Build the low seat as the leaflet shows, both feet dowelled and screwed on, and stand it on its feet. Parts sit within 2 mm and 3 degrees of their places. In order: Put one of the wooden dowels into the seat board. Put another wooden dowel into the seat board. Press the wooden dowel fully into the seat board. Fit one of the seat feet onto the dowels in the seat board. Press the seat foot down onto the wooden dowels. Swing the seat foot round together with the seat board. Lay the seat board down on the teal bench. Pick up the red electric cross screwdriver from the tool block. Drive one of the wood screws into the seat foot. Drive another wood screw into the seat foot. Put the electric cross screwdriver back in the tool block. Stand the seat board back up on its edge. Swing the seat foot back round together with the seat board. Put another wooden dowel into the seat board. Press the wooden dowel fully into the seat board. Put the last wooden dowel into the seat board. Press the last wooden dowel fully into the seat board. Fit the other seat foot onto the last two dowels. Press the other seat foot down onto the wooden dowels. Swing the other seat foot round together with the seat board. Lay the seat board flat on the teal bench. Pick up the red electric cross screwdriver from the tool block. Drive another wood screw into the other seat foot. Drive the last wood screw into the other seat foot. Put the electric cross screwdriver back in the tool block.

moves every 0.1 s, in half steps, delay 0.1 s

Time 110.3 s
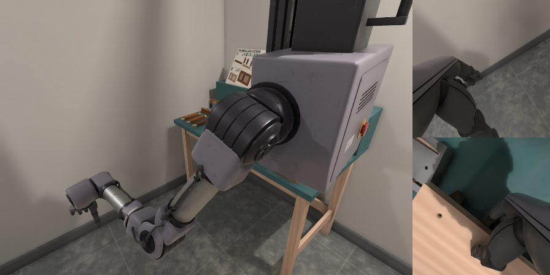C527 R586648548418545465526584547012t514531623i521558625m505558625r488560623l468564609e626585471 L379657396500600500569500428096t515512623i526395624m505394625r484394622l460398603e465609337

R493516494t506535484i498478490m500487493r500493497l501496499
Rt502511497i499493498m500496498r500498499l500499500
Rt500499500i500501500m500501500r500501500l500501500
hold
Rm500501500r500501500
Rt500501500i500500499l500500499
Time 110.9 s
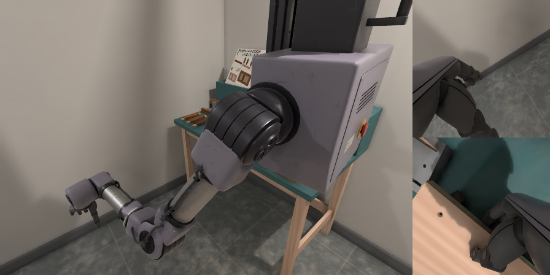C527 R586650547419546465528584547018t514528623i522561626m505560626r488561623l468567610e625586471 L379657396500600500569500428096t515512623i526395624m505394625r484394622l460398603e465609337

Rt500499499i500502499m500503499r500503499l500502500
Rt501496500i501507500m500508499r499508499l499506500
Rt501493500i501511500m500510499r499510499l498509500
Rt501491501i501510500m500510500r499509500l498508500
Rt501494501l499504500
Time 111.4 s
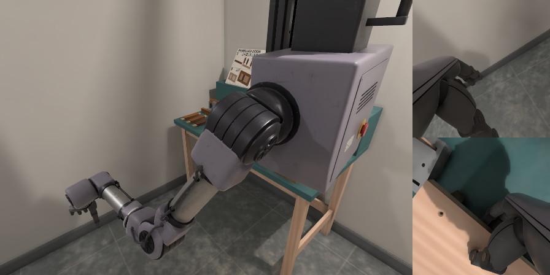C527 R585650547420548465529583547029t515524623i522567625m505567625r487568622l467572610e625586471 L378657396500600500569500428096t515512623i526395624m505394625r484394622l460398603e465609337

Rt500499501r500502500l500499500
Rt500502500
Rt500503500l501497500
hold
Rl500499500
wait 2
R505496502
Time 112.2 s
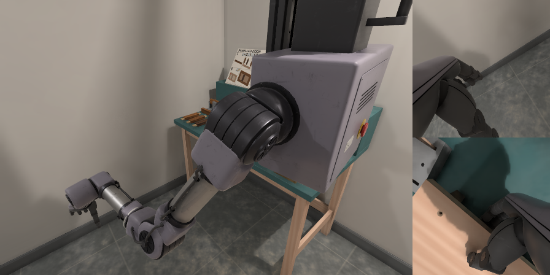C527 R585650547420548465529583547037t515521624i523573625m505573625r487573622l466573610e625586471 L378657396500600500569500428096t515512623i526395624m505394625r484394622l460398603e465609337

R519486507
R534476515
R540472519
R537474518
R522484510
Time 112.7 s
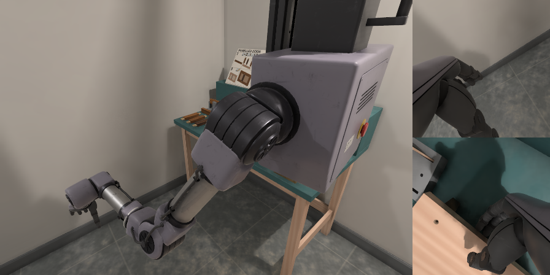C527 R592646550420548465529583547037t515521624i523573625m505573625r487573622l466573609e626583473 L379657396500600500569500428096t515512623i526395624m505394625r484394622l460398603e465609337

hold
hold
hold
hold
R500496500 L500494500
R500488500e500488500 L500488500e500488500
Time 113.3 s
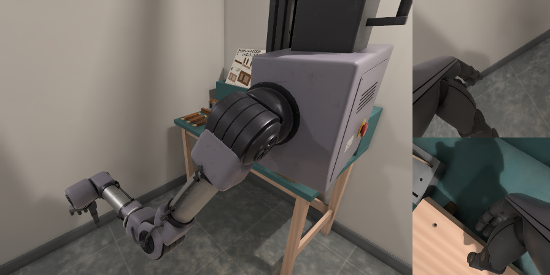C527 R594644551420548465529583547037t515521624i523573625m505573625r487573622l466573609e626581474 L378657396500600500569500428096t515512623i526395624m505394625r484394622l460398603e465609337

R500478500e498478501 L500478500e500476500
R500470500e496468502 L500470500e501466502
R500464500e498464501 L500464500e500462500
R500456500e502456499 L500456500e500456500
R500448500e506452499 L500450500e499456498
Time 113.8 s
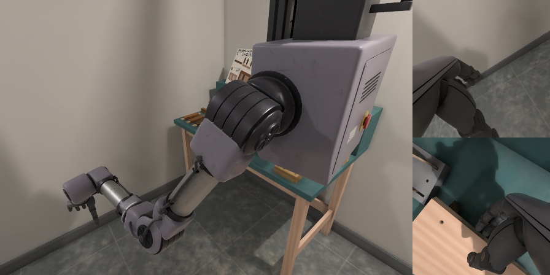C527 R594638551420548465529583547037t515521624i523573625m505573625r487573622l466573609e626575474 L378651396500600500569500428096t515512623i526395624m505394625r484394622l460398603e464603337

R500444500e508452498 L500444500e499456498
R500450500e504454500 L500450500e499456498
R500456500e500456500 L500454500e500456500
R500456500e500456500 L500456500e500456500
R500458500e498458501 L500458500e500456500
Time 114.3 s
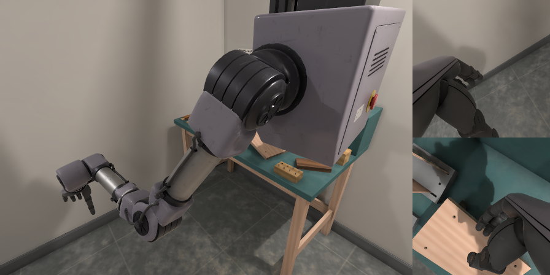C527 R594625551420548465529583547037t515521624i523573625m505573625r487573622l466573609e627563474 L379638396500600500569500428096t515512623i526395624m505394625r484394622l460398603e464592337

R500458500e500458500 L500458500e500456500
R500458500e498456501 L500458500e500456500
R500456500e500456500 L500456500e500456500
R500458500e500458500 L500458500e500456500
R500456500e502456499 L500454500e500456500
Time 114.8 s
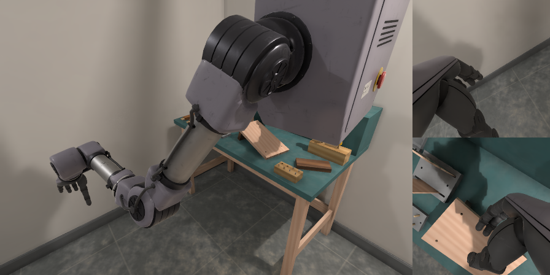C527 R594614551420548465529583547037t515521624i523573625m505573625r487573622l466573609e627552474 L378627396500600500569500428096t515512623i526395624m505394625r484394622l460398603e464581337

R500456500e500456500 L500456500e500456500
R500456500e500456500 L500456500e500456500
R500460500e498458501 L500462500e501458502
R500456500e500456500 L500456500e500456500
R500456500e500456500 L500456500e500456500
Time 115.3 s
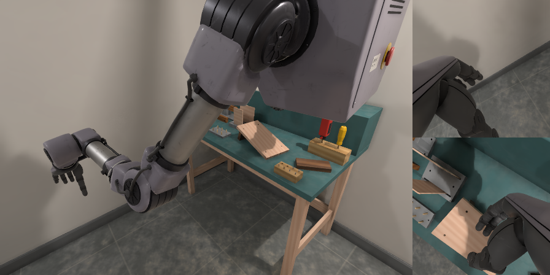C527 R594603551420548465529583547037t515521624i523573625m505573625r487573622l466573609e627541474 L379616396500600500569500428096t515512623i526395624m505394625r484394622l460398603e464570337

R500456500e502456499 L500454500e500456500
R500458500e500456500 L500458500e500456500
R500456500e500456500 L500456500e500456500
R500456500e500456500 L500456500e500456500
R500458500e500458500 L500458500e500458500
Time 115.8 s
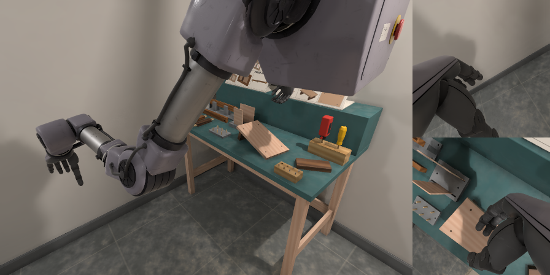C527 R594592551420548465529583547037t515521624i523573625m505573625r487573622l466573609e627530474 L378604396500600500569500428096t515512623i526395624m505394625r484394622l460398603e464558337

R500458500e500456500 L500458500e500456500
R500456500e500456500 L500456500e500456500
R500456500e500456500 L500456500e500456500
R500454500e500454500 L500454500e500454500
R500454500e500454500 L500454500e500454500
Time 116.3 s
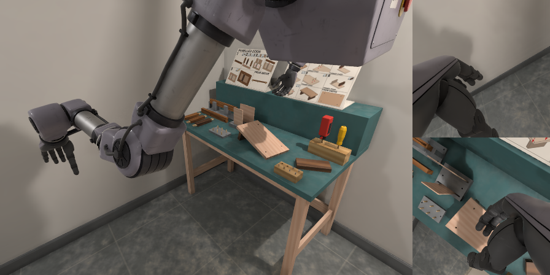C527 R594581551420548465529583547037t515521624i523573625m505573625r487573622l466573609e627519474 L379593396500600500569500428096t515512623i526395624m505394625r484394622l460398603e464547337

R500456500e500456500 L500458500e500456500
R500460500e498458501 L500460500e501456502
R500466500e492460502 L500466500e502456504
R500476500e490468502 L501474502e502464504
R499486498e496480500 L500486500e501478502
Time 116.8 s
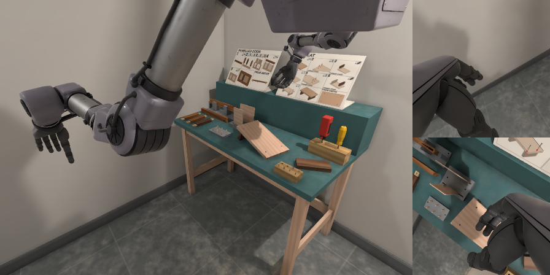C527 R594570551420548465529583547037t515521624i523573625m505573625r487573622l466573609e627507474 L378583396500600500569500428096t515512623i526395624m505394625r484394622l460398603e464536337

R500492500 L500492500
hold
L500498500
hold
hold
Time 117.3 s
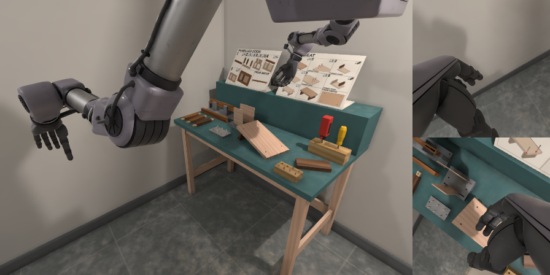C527 R594568551420548465529583547037t515521624i523573625m505573625r487573622l466573609e626505474 L379581396500600500569500428096t515512623i526395624m505394625r484394622l460398603e465533337

R511504491498502490500
R524510480497506479500
R535516471497508470500
R539520465498508466500
R542522461499508463500
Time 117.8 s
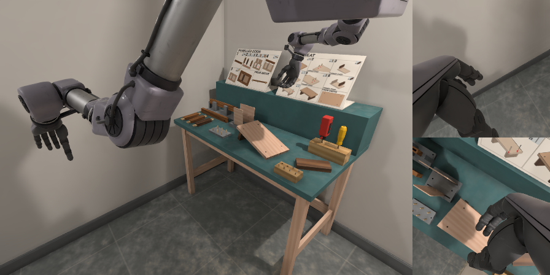C527 R599571546427560467544578544037t515521624i523573625m505573625r487573622l466573609e632505470 L379581396500600500569500428096t515512623i526395624m505394625r484394622l460398603e465533337

R543524460499508463500
R545524459501508464500
R547526459505506463500
R550526455507504462500
R551528452507504462500
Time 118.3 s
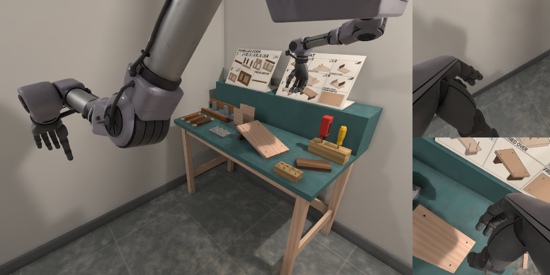C527 R612578536449581473570558542037t515521624i523573625m505573625r487573622l466573609e644502463 L379581396500600500569500428096t515512623i526395624m505394625r484394622l460398603e465533337

R554530451507502464500
R559534446512500464500
R564538442515496465500
R567540440515494466500
R570542437517492470500
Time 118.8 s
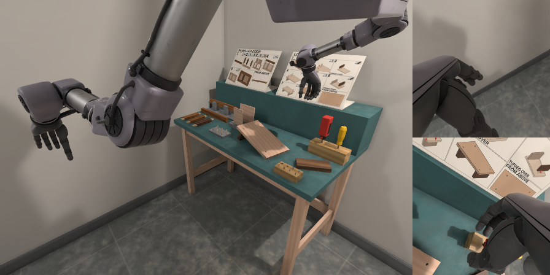C527 R628587523478596482584528546037t515521624i523573625m505573625r487573622l466573609e653499454 L379581396500600500569500428096t515512623i526395624m505394625r484394622l460398603e465533337

R574544435520490476500
R577546432519486480500
R576544434517484484500
R563536445515486489500
R549530458510488493500
